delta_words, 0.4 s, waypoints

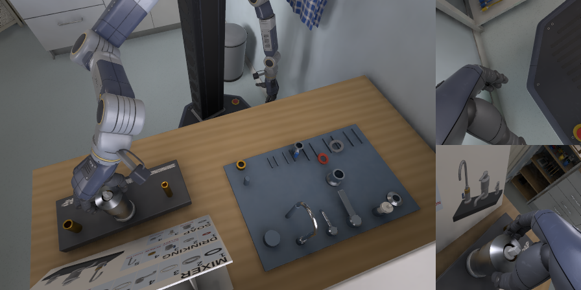R -253 556 185, 0 100 0, -80 0 -60, 54, tips 15 13 124, 24 81 125, 7 82 125, -10 43 55, -22 42 51. L 246 1070 956, -28 87 40, -51 -49 71, 96, tips 15 12 123, 21 -106 124, 4 -106 125, -13 -107 122, -28 -104 102. Base. Camera 1505, 0 86 50, 100 0 0

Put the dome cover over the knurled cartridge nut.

R down 2 tipaway 0 close 15t502523496i498488499m499488498r500500500l500500500 L right 0 B500500500
